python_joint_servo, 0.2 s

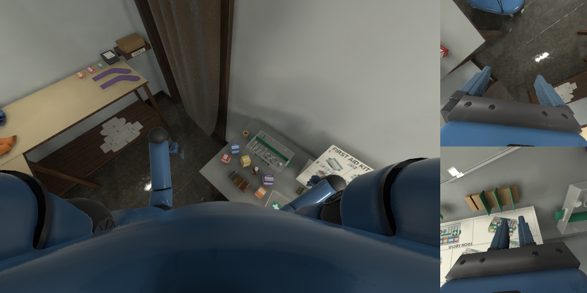R joints 61 -8 105 4 -83 -16, 265 -518 113, 17 -17 -97, 71 70 1, 22. L joints 5 0 112 0 -110 -5, 435 247 196, 4 1 -100, 0 100 1, 94. Torso joints 831. Base. Camera 94 -2 938, 47 -1 -88, -3 -100 0
right.servo_j([1.067, -0.147, 1.828, 0.072, -1.449, -0.272])
right.gripper.move(0.022)
left.servo_j([0.085, 0.007, 1.952, -0.004, -1.921, -0.086])
left.gripper.move(0.094)
torso.move(0.831)
base.move(0.000, 0.000, 0.000)

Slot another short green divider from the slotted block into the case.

right.servo_j([1.219, -0.127, 1.799, 0.093, -1.470, -0.421])
